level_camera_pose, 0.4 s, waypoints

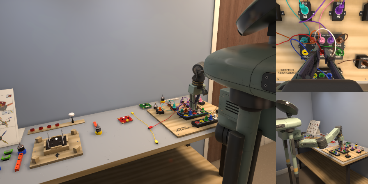R 325 464 1085, -6 99 15, 93 0 38, 12. Base. Camera 539, -1 31 95, 100 5 0
R581616521494599515593500538012 B500500500

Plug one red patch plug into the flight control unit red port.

R582616521494599515593500538007
